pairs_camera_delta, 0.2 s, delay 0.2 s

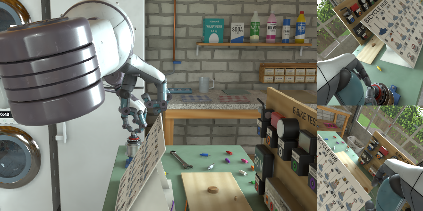R -34 27 989, -1 98 20, 93 -7 37, 25, tips 24 26 133, 25 90 135, 9 54 93. L -101 112 1587, -1 98 21, -85 -12 51, 3, tips 26 -41 134, 27 -72 136, 9 -55 78. Base. Camera 584, 1 -98 -21

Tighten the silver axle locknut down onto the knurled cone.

R: position x=+0 y=+0 z=+0 grip=+1 thumb thumb_x=+0 thumb_y=+0 thumb_z=+0 index index_x=+0 index_y=+0 index_z=+0 middle middle_x=+0 middle_y=+0 middle_z=+0 | L: position x=+0 y=+4 z=-1 rotation rx=-1.0 ry=+36.3 rz=+7.8 grip=-3 thumb thumb_x=+2 thumb_y=-26 thumb_z=-15 index index_x=+5 index_y=+25 index_z=-17 middle middle_x=+0 middle_y=+0 middle_z=+0 | base forward=+0 left=+0 turn_left=+0.0
